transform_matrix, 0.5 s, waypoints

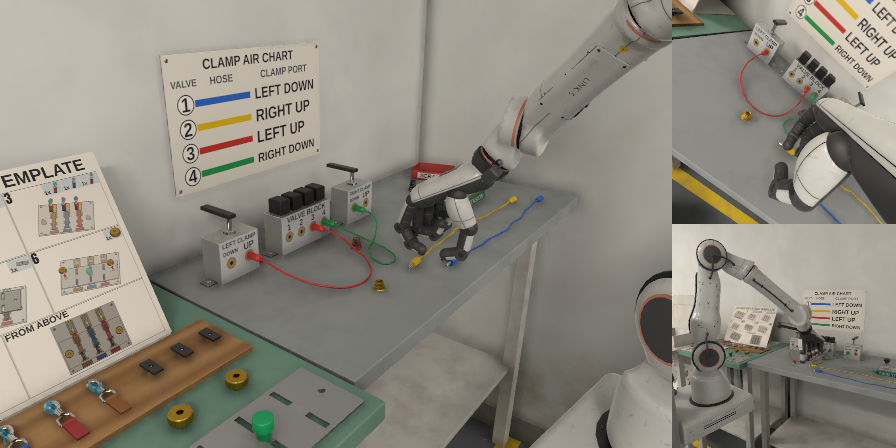R 522 -125 38, 0 -1 -100, 97 26 0, 12, tips 24 43 155, 25 90 157, 9 62 105, -14 57 94, -30 55 85. Base. Camera -45 627 479, 69 -62 -38, -67 -74 0
matrix: -0.260 0.966 0.001 0.522 0.966 0.260 -0.006 -0.125 -0.006 0.000 -1.000 0.038; gripper: 0.012; thumb: 0.024 0.043 0.155; index: 0.025 0.090 0.157; middle: 0.009 0.062 0.105; ring: -0.014 0.057 0.094; little: -0.030 0.055 0.085
base: 0.000 0.000 0.000

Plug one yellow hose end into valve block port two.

matrix: -0.259 0.966 0.001 0.523 0.966 0.259 -0.006 -0.127 -0.006 0.000 -1.000 0.038; gripper: 0.010; thumb: 0.024 0.044 0.155; index: 0.024 0.090 0.157
base: 0.048 -0.041 0.000
